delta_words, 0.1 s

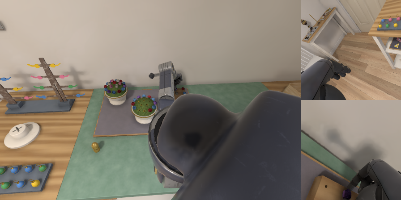R 161 587 741, 34 94 -7, 21 0 98, 8, tips 15 30 124, 15 62 125, 6 44 72, -10 40 64, -21 39 58. L -558 344 -273, 0 100 0, 87 0 -50, 96, tips 15 12 123, 21 -106 124, 4 -106 125, -13 -107 122, -28 -104 102. Base. Head -60 43. Camera 638, 0 68 73, 100 0 0

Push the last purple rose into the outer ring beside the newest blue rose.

R up 13 close 4t500503499i500497499m500500499r500500500l500500499 L right 0 tipaway 0 B500500500 E501500
